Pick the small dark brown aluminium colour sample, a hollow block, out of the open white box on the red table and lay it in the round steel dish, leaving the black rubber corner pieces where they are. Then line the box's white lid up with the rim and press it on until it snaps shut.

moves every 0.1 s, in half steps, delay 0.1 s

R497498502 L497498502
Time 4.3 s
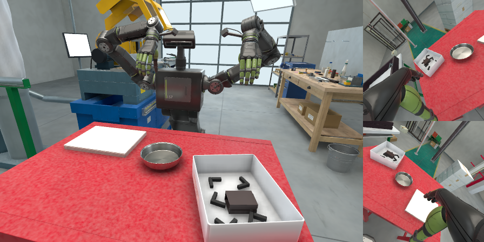C521 R466525476500600500476500403096t515488623i521606624m504606625r487607622l472604602e401494527 L558527438500600500524500597096t515512623i521394624m504394625r487393622l472396602e613506513

R497494502 L497494502
R498482501e500484500 L498482504e500484500
R499468503e500466500 L499466503e500468500
R499454503e500456500 L498452501e500456500
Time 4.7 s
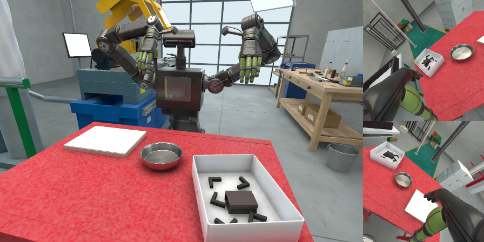C521 R466522476500600500476500403096t515488623i521606624m504606625r487607622l472604602e401493527 L558525438500600501524499597096t515512623i521394624m504394625r487393622l472396602e613505513

R497446502e503456501 L498444501e496452500
R497450502e501458502 L497450502e497456499
R498458504e500460500 L498458504e500460500
R499460503e500460500 L498458504e500460500
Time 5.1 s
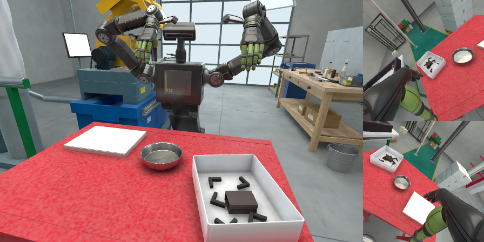C521 R466511476500600500476500403096t515488623i521606624m504606625r487607622l472604602e401484528 L558514438500600501524499597096t515512623i521394624m504394625r487393622l472396602e612495513

R499460503e500460500 L498458501e500460500
R498458504e500460500 L498458501e500460500
R497460502e497462499 L498460504e502462499
R497464502e497462499 L498462504e503462501
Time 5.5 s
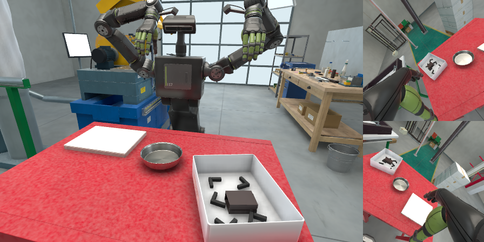C521 R466503476500600500476500403096t515488623i521606624m504606625r487607622l472604602e401475527 L558506438500600501524499597096t515512623i521394624m504394625r487393622l472396602e612486514

R498472504e497464499 L498472504e504466500
Re497480499 L498484504e504482500
hold
hold
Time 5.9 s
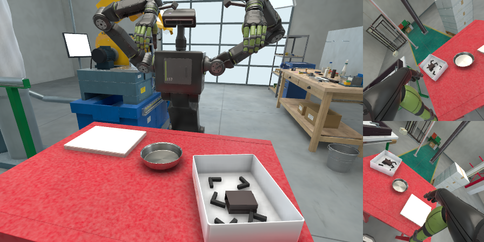C521 R466498476500600500476500403096t515488623i521606624m504606625r487607622l472604602e401468527 L558501438500600501524500597096t515512623i521394624m504394625r487393622l472396602e613480513

hold
hold
hold
Lr500501500
Li501500500m501500500r500518501l500505503
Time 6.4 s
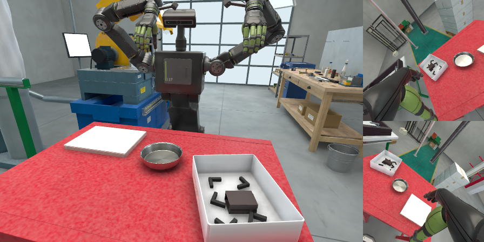C521 R466498476500600500476500403096t515488623i521606624m504606625r487607622l472604602e401468527 L558501438500600501524500597096t515512623i521394624m504394625r487393622l472396602e613480514

Li502500500r501547490l503533506
Li502500500m502500500r502562461l507560489
Lr502542450l507556459
Lr501516459l502527455
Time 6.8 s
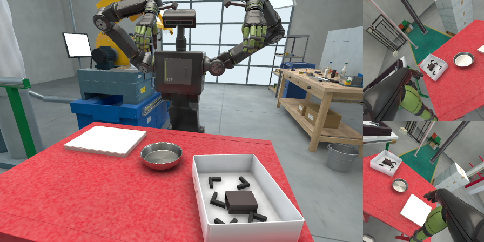C521 R466498476500600500476500403096t515488623i521606624m504606625r487607622l472604602e401468527 L558501438500600501524499597096t515512623i523395624m505394625r488444608l476433607e613480513

Ll501504474
hold
Lr501500498l501500498
L503498501
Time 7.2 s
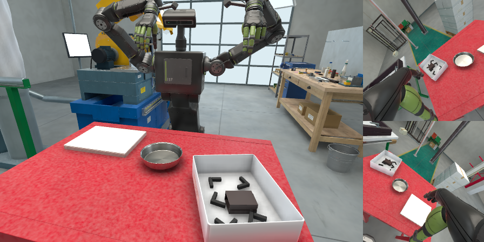C521 R466498476500600500476500403096t515488623i521606624m504606625r487607622l472604602e401468527 L558501438500600501524500597096t515512623i523394624m506394625r489460567l479461564e613480513

L513498499498496501500l500500498
L532500496498490504500l500500498
L550504490495484507500e520524514
L568510486493480508500l500500498e526532517
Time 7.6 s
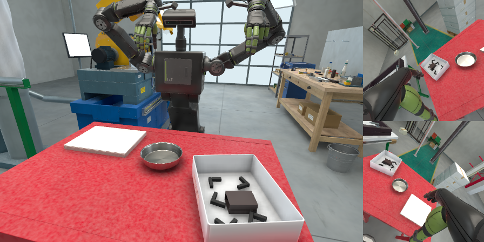C521 R466498476500600500476500403096t515488623i521606624m504606625r487607622l472604602e401468527 L562501437499600500520501598096t515512623i523394624m506394625r490460566l479461561e614482514

L582516483494476510500e530542517
L590526481495472512500e532552516
L594540479496472514500e531562514
L594554479496472514500e531574510
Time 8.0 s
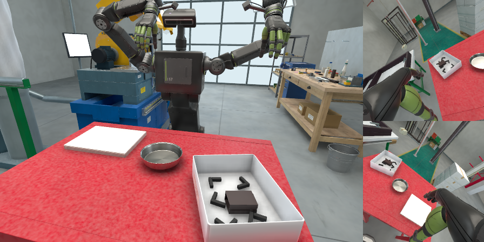C521 R466498476500600500476500403096t515488623i521606624m504606625r487607622l472604602e401468527 L579506432491599495502505600096t515512623i523394624m506394625r490460566l478461559e621491518

L587568476499472514500e527582503
L574582469502474515500e520586491
L554594462503476514500e512590477
L532600454502480512500e506590467
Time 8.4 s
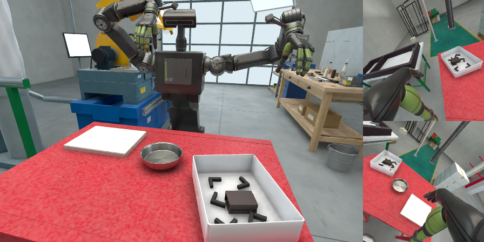C521 R466498476500600500476500403096t515488623i521606624m504606625r487607622l472604602e401468527 L598521426480598491482505598096t515512623i523394624m506394625r490460566l478461559e627509518

L509602447502486508500e494590457
L485600437502492503500e482588441
L461590428500498500500e470576432
L435578422497504495500e459564420
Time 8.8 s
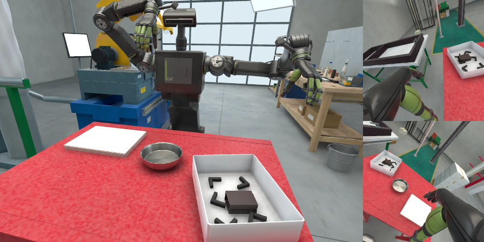C521 R466498476500600500476500403096t515488623i521606624m504606625r487607622l472604602e401468527 L601543414474596491471501596096t515512623i523394624m506394625r490460566l478461559e626528509

L417560423495506491500e453546421
L403544426493508488500e447536422
L397524432491512484500e443520424
L394506439489514481500e441508428
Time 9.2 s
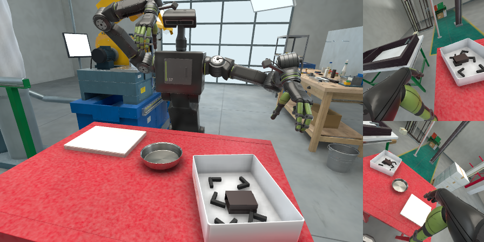C521 R466498476500600500476500403096t515488623i521606624m504606625r487607622l472604602e401468527 L584558397479597490476504597096t515512623i523394624m506394625r490460566l478461559e615540492

L399494447486512480500e443498436
L405484455485512481500e445494444
L413478464486512483500e450490453
L425476474487510485500e457486460
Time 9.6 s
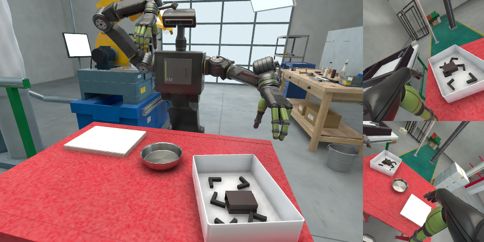C521 R466498476500600500476500403096t515488623i521606624m504606625r487607622l472604602e401468527 L562558384491598483487516598096t515512623i523394624m506394625r490460566l478461559e602540478

L442476480488508486500e464486470
L458480487491506489500e475488480
L474486494494502494500
L487492498
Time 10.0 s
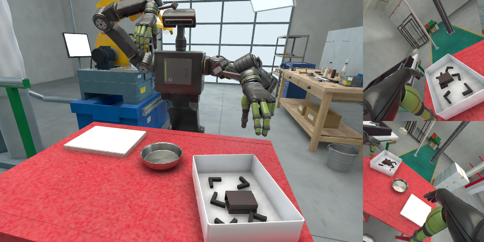C521 R466498476500600500476500403096t515488623i521606624m504606625r487607622l472604602e401468527 L549554379500597475495525597096t515512623i523394624m506394625r490460566l478461559e595537471

L497496502
hold
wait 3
L498496504
L497494506
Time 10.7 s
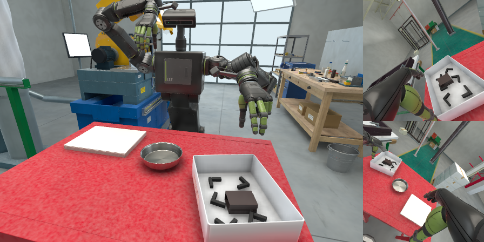C521 R466498476500600500476500403096t515488623i521606624m504606625r487607622l472604602e401468527 L548553378501597474496526597096t515512623i523394624m506394625r490460566l478461559e594537470

hold
hold
L498500497t500499500i500501500m500501500
L497518467t500488501i500513501m500512500
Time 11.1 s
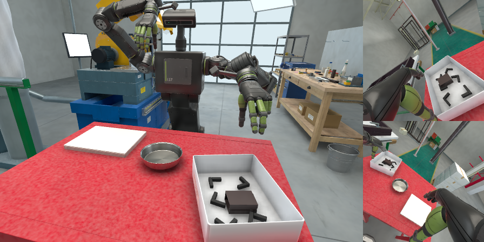C521 R466498476500600500476500403096t515488623i521606624m504606625r487607622l472604602e401468527 L547553379501597474495526597096t515512623i523395624m506394625r490460566l478461559e594536470

L497540437499502498500i500508501
L495550422t500493501i501506500m500510500
L495546427t500496500i501503500
L496526456t500494501i500505501m500503500r500500499
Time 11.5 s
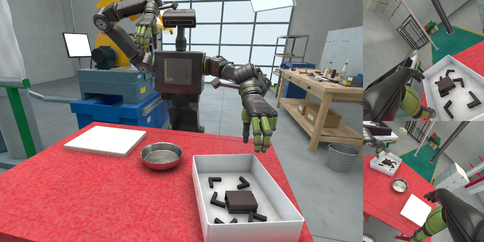C521 R466498476500600500476500403096t515488623i521606624m504606625r487607622l472604602e401468527 L547562365501597475497525597081t515501625i524405625m506406625r490460566l478461559e586538466

Lt500498500i500502500m500501500
hold
hold
L499512503
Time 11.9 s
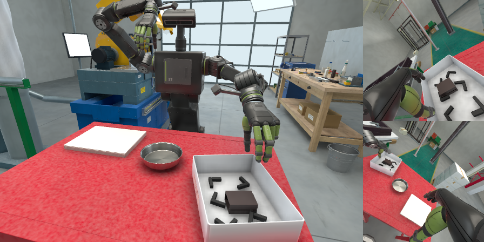C521 R466498476500600500476500403096t515488623i521606624m504606625r487607622l472604602e401468528 L547564361501597474497526596075t515498625i524408625m506408625r491460566l478461559e581539464

L498530501r500500501
L498546501501500502500
L498554504
L498544517e513518511
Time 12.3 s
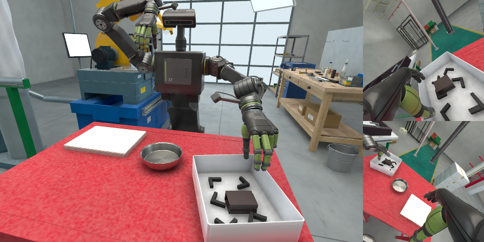C521 R466498476500600500476500403096t515488623i521606624m504606625r487607622l472604602e401468527 L547572361501597475496525597076t515499625i524408625m506408625r491460566l478461559e581541465

L498524533
L499508542
L498500545500498500500
L503498554504496500500
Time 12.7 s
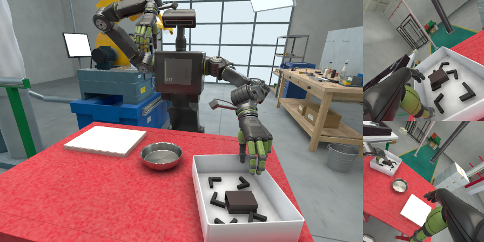C521 R466498476500600500476500403096t515488623i521606624m504606625r487607622l472604602e401468528 L546577368501597474496526597076t515499625i524408625m506408625r491460566l478461559e586545468

L507500565507494501500
L508502571509494500500
L508502571509494500500
L506500570510494501500t500502499
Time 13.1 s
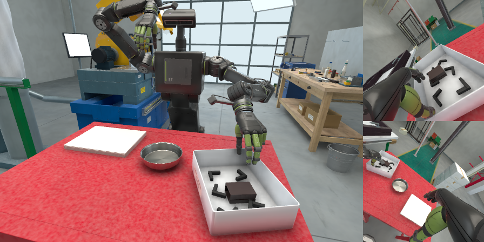C521 R466498476500600500476500403096t515488623i521606624m504606625r487607622l472604602e401468527 L548578381502598479492521597075t515497625i524408625m506408625r491460566l478461559e594546473

L502500572510494501500
L500500573507494501500t499503499e529492523
L499502572507494501500t499503500e529490523
L498502570510494501500t499503500
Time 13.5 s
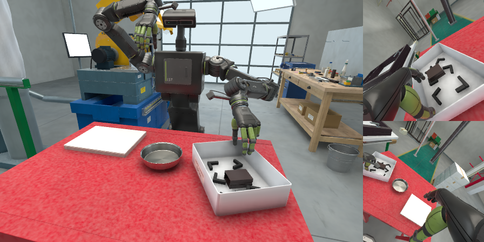C521 R466498476500600500476500403096t515488623i521606624m504606625r487607622l472604602e401468527 L549578397502599484487516598075t515498624i524408625m506408625r491460566l478461559e602546479

L497502571510496501500
L495500572508496502500
L495500572507494501500
L492502571509494500500
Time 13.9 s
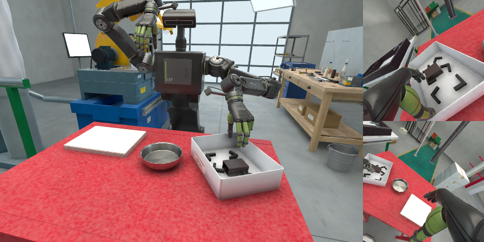C521 R466498476500600500476500403096t515488623i521606624m504606625r487607622l472604602e401468527 L549579412501600490483510598076t515499624i524408625m506408625r491460566l478461559e607545484

L489502570510494501500
L488500569508494502500
L487500570508494502500
L485502571508494502500
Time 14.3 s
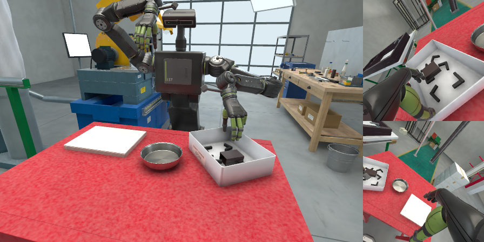C521 R466498476500600500476500403096t515488623i521606624m504606625r487607622l472604602e401468527 L547580428500600496478504597075t515498624i524408625m506408625r491460566l478461559e610544487

L483504574510496501500
L481504575509496500500t499511499e499498498
L483506574509494500500t500514499m498500500
L486506563508494502500t500520499
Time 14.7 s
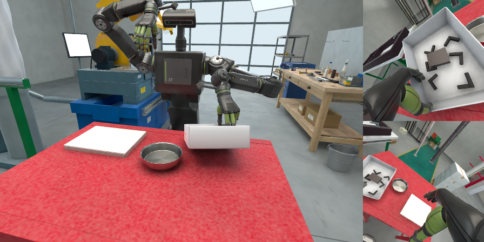C521 R466498475500600500476500403096t515488623i521606624m504606625r487607622l472604602e401468527 L544580442500600501474499597064t515486625i524408625m507408625r491460566l478461559e611544488

L489510550508496502500t499523498m498500500
L494512529t499526497r499500500
Lt500510498m498500500
Lt500495501
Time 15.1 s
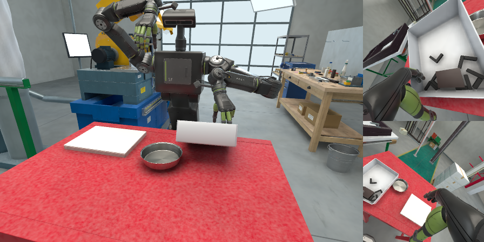C521 R466498476500600500476500403096t515488623i521606624m504606625r487607622l472604602e401468527 L543581450499600504472496596086t515508623i524408625m506407625r490460566l478461559e610545487

Lt500491502m501500500
L498498501t500493501m501500500
hold
hold
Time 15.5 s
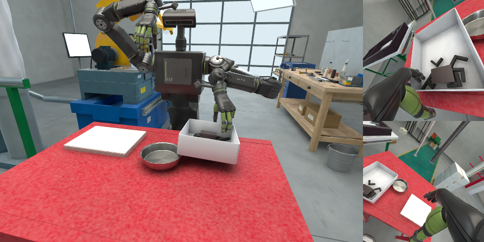C521 R466498476500600500476500403096t515488623i521606624m504606625r487607622l472604602e401468527 L543581450498600505472495596077t515500624i524408625m506407625r490460566l478461559e610545487

hold
hold
hold
hold
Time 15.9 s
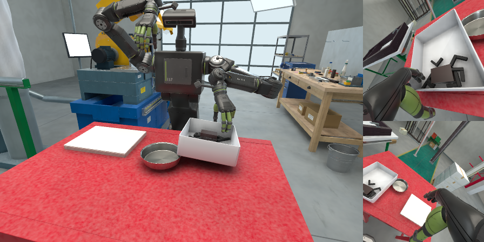C521 R466498476500600500476500403096t515488623i521606624m504606625r487607622l472604602e401468527 L543581450498600505472495596077t515499624i524408625m506407625r490460566l478461559e610545487

hold
hold
hold
hold
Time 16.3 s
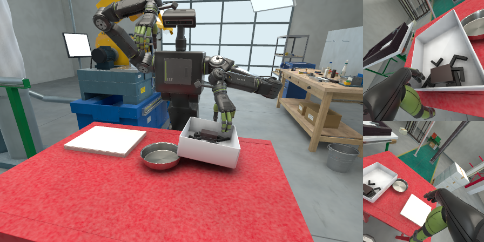C521 R466498476500600500476500403096t515488623i521606624m504606625r487607622l472604602e401468527 L543581450498600505472495596077t515499624i524408625m506407625r490460566l478461559e610545487

hold
hold
hold
hold
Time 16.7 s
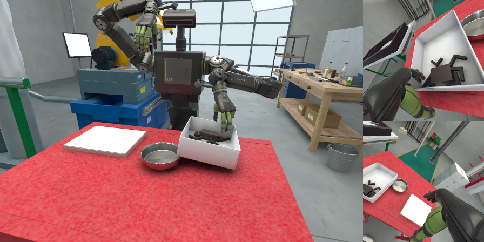C521 R466498476500600500476500403096t515488623i521606624m504606625r487607622l472604602e401468527 L543581450498600505472495596077t515499624i524408625m506407625r490460566l478461559e610545487

hold
hold
hold
L498480504t500488500i500512500m500512500
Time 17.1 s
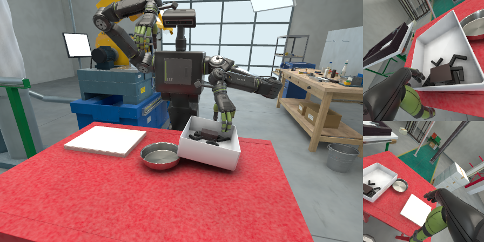C521 R466498476500600500476500403096t515488623i521606624m504606625r487607622l472604602e401468527 L543581450498600505472495596077t515499624i524408625m506407625r490460566l478461559e610545487

L498460504
L497442502t500488500i500512500m500512500e493478483
L495432499500504500500t500490500i500511500m500511500e494462481
L487442489498520501500t500491500i500505500m500505500e501464490
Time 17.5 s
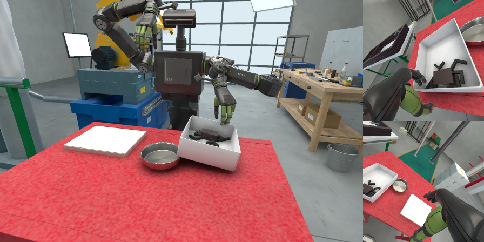C521 R466498476500600500476500403096t515488623i521606624m504606625r487607622l472604602e401468527 L542572450498600504472495596050t515486624i524421625m506421625r490460566l478461559e609543485

L478460482497538502500t500498500i500505500m500505500
L470474476498548504500t500497500i500502500
L467482470496554505500t501496499i500504499m500504499r500500499
L466486469494556506500t500498500i500501500m500501500
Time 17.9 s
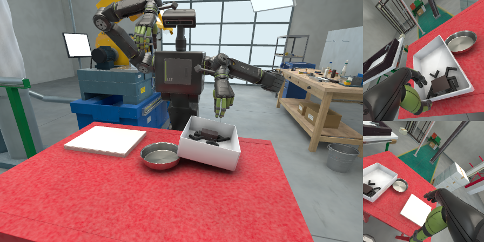C521 R466498476500600500476500403096t515488623i521606624m504606625r487607622l472604602e401468527 L537564445497600504501496600038t515480624i524428625m506428625r490460566l478461559e610537485

L466488469494556506500
L464486470494556506500
L464488470494556506500
L464488470494556506500
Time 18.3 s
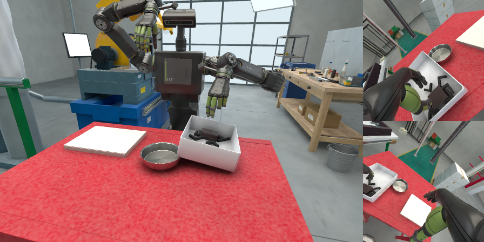C521 R466498476500600500476500403096t515488623i521606624m504606625r487607622l472604602e401468527 L530561437495600502542501591036t515479624i524428625m506428625r490460566l478461559e611537485

L464488470494556506500
L464486470493556504500
L466486469493556504500
L466486469494556506500
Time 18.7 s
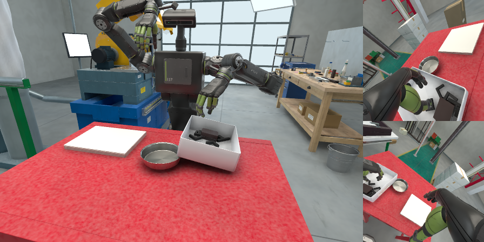C521 R466498476500600500476500403096t515488623i521606624m504606625r487607622l472604602e401468527 L522559430492600500576506565036t515479624i524428625m506428625r490460566l478461559e607539482

L464488470494556506500
L464486470493558504500
L465486471493558504500
L464486470493556504500
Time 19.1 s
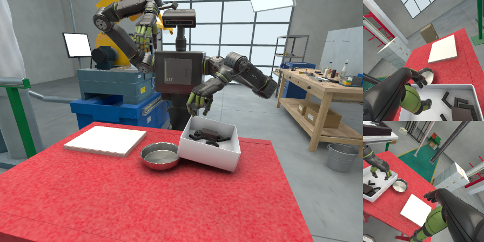C521 R466498476500600500476500403096t515488623i521606624m504606625r487607622l472604602e401468527 L514557423488599501596511527036t515479624i524428625m506428625r490460566l478461559e596541473

L466488469495556503500
L467492470495552503500
L470500476495546503500
L479514487497530502500
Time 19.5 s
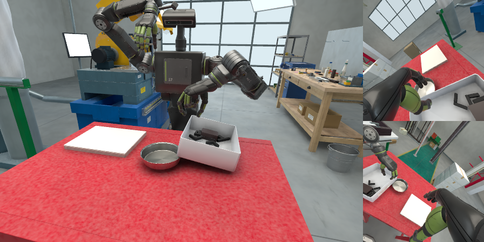C521 R466498476500600500476500403096t515488623i521606624m504606625r487607622l472604602e401468527 L507555416485599503598515487036t515479624i524428625m506428625r490460566l478461559e580540464

L489522497
L497516502
hold
hold
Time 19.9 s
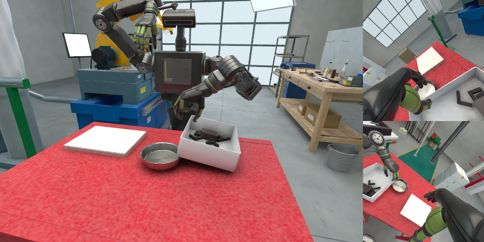C521 R466498476500600500476500403096t515488623i521606624m504606625r487607622l472604602e401468527 L505559415485599504596515478036t515479624i524428625m506428625r490460566l478461559e574540462

hold
L498508501
L497518502
L495526503
